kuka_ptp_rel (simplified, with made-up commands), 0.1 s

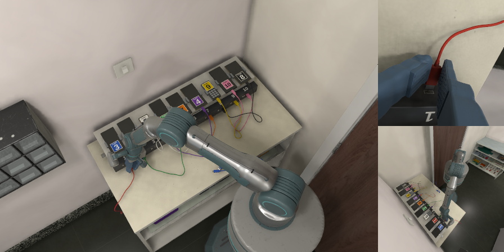R joints -28 69 80 36 26 -4, 585 362 837, 1 30 -96, 1 96 30, 14. Torso joints 346. Base. Camera -120 429 2403, 42 -24 -88, -55 -84 -3

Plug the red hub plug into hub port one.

GRIP(7.8)
